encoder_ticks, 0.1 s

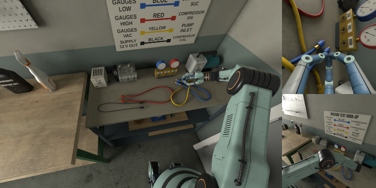R joints 25 60 65 -113 -69 113, 650 -87 40, 37 74 -57, 90 -13 42, 2, tips 0 -11 145, 7 4 144, -7 4 144. Torso joints 278. Base. Camera 45 214 667, 58 3 -82, 6 -100 0
2330,2732,2783,759,1268,3333,2,0,-11,145,7,4,144,-7,4,144,278,0,0,2048

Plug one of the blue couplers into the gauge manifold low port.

2326,2742,2778,765,1273,3328,0,0,0,139,-7,-4,135,7,-4,135,278,0,0,2048
